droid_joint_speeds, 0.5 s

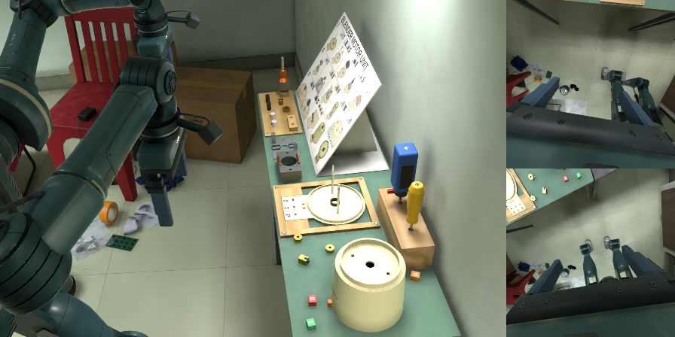R joints 114 6 -87 81 -67 98 -103, 414 41 1157, 0 0 -100, 0 -100 0, 110. L joints 27 109 -9 114 113 -99 20, 306 440 1131, 0 0 -100, 0 -100 0, 110. Torso joints 409. Base. Camera 640 -600 1734, -11 77 -63, 99 9 -7

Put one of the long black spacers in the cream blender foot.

[0.00, 0.01, 0.00, 0.01, 0.00, 0.00, 0.00, 0.00, 0.02, 0.00, -0.01, 0.01, 0.00, 0.00, 0.00, 0.00, 0.000, 0.049, 0.065, 0.030]
